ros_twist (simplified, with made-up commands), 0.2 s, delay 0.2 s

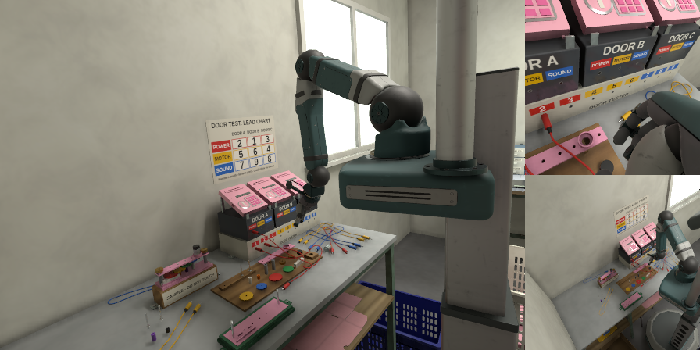R 447 -153 132, 28 36 -89, 42 -88 -23, 19, tips 17 23 107, 17 71 108, 7 43 74. Camera -76 733 527, 58 -79 -18, -81 -57 -10

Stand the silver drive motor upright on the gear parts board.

twist: {linear: {x: -0.136, y: -0.157, z: -0.079}, angular: {x: -1.13, y: 0.50, z: 1.23}}
gripper: {position: 0.019}
thumb: {thumb_x: 0.000, thumb_y: 0.000, thumb_z: 0.000}
index: {index_x: 0.000, index_y: 0.000, index_z: 0.000}
middle: {middle_x: 0.000, middle_y: 0.000, middle_z: 0.000}
